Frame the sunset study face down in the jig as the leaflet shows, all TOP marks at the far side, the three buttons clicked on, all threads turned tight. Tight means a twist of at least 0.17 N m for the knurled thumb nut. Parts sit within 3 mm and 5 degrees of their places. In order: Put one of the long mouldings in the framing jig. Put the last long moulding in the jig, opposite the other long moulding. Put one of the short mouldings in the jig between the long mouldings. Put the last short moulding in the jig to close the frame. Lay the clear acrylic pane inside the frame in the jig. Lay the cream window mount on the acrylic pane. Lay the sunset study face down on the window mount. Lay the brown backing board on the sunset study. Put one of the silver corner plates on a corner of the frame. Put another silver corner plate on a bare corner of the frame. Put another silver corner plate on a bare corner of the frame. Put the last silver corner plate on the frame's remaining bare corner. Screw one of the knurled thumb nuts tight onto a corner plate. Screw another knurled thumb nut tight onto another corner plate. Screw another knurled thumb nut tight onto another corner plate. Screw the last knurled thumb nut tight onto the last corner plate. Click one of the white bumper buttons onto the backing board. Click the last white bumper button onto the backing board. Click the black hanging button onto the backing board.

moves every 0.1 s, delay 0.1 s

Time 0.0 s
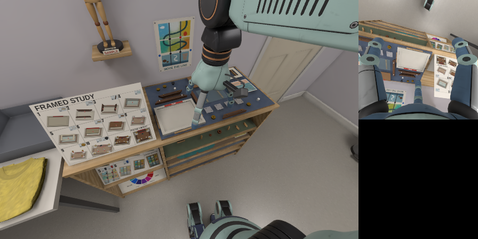C553 R523576320500600501400500492142t500418647i571541647m429541647e558506241

hold
Rt500498499i502501499m498501499
Rt500490495i509505495m491505495
Rt500481488i518510489m482510489
Rt500477483i521512484m479512484
Rt500482485i517510486m483510486
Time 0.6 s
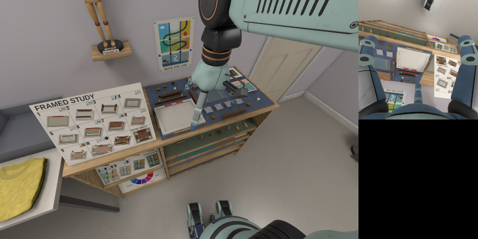C553 R523576320500600501400500492142t500405639i582547640m418547640e558506241

hold
hold
hold
hold
R500498500
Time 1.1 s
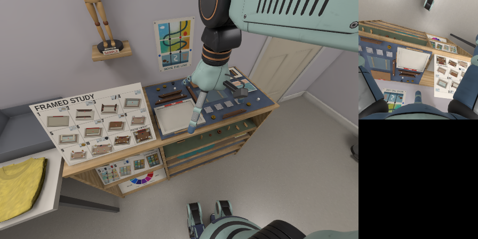C553 R523576320500600501400500492142t500391627i595555629m405555629e558506241

R500491500e500492500
R500483500e500483500
R500477501e500478500
R500473502500500500500e500478500
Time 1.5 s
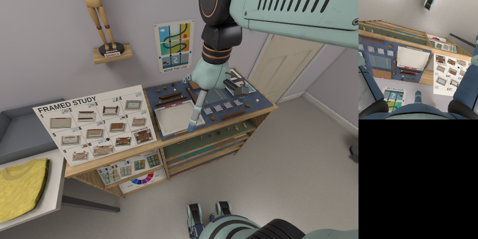C553 R523575321500600501400500492142t500391627i595555629m405555629e558507241

R500475501e500478500
R500479500e500478499
R500479500e500478499
R500480501e500478499
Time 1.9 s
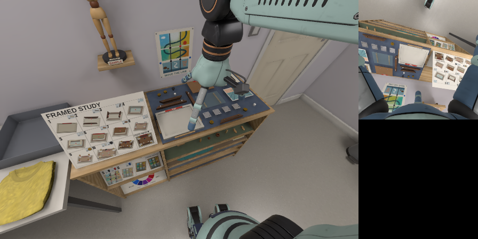C553 R523573321500600501400500492142t500391627i595555629m405555629e558507241

R500481501e499477500
R500483500e499477500
R500488500e499477499
R500495499e499485500
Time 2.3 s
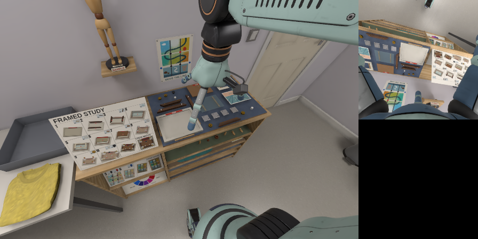C553 R523575322500600501400500492142t500391627i595555629m405555629e557506242

R500501499
hold
hold
hold
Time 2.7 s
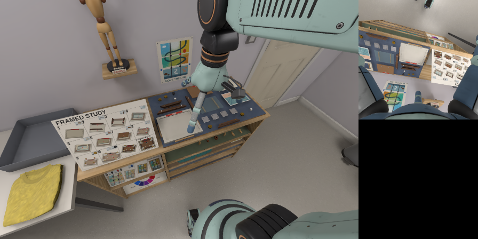C553 R523577322500600501400500492142t500391627i595555629m405555629e557505243

hold
B502498501
B505494504
B509489507
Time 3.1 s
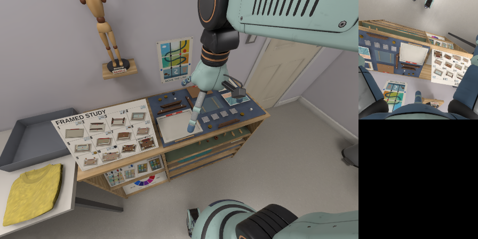C553 R523577322500600501400501492142t500391627i595555629m405555629e557505242

B514485510
B518480514
B521476517
B524473518
